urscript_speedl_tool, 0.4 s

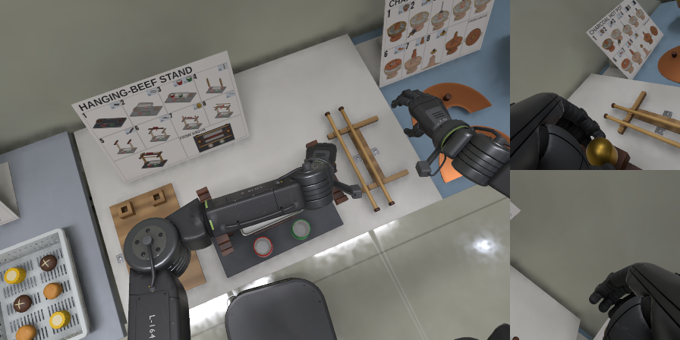R 315 674 316, -12 94 32, -31 -34 89, 48, tips 7 9 104, 18 70 105, 3 70 105, -10 69 102, -23 71 91. L 177 771 237, 27 96 -3, -14 0 -99, 23, tips 13 -23 104, 19 -59 107, 3 -58 108, -8 -34 55, -18 -33 50. Base. Camera 1047, 0 96 28, 100 0 0

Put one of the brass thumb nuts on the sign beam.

speedl(in_tool([0.000, 0.000, 0.000, 0.00, 0.00, 0.00]), a=5) # right
rq_move(102) # right
set_thumb([0.000, 0.000, 0.000]) # right
set_index([0.000, 0.000, 0.000]) # right
set_middle([0.000, 0.000, 0.000]) # right
set_ring([0.000, 0.000, 0.000]) # right
set_little([0.000, 0.000, 0.000]) # right
speedl(in_tool([-0.005, -0.001, 0.014, 0.00, 0.00, 0.00]), a=5) # left
rq_move(231) # left
set_thumb([0.000, 0.000, 0.000]) # left
set_index([0.000, 0.000, 0.000]) # left
set_middle([0.000, 0.000, 0.000]) # left
set_ring([0.000, 0.000, 0.000]) # left
set_little([0.000, 0.000, 0.000]) # left
set_base([0.000, 0.000, 0.000])
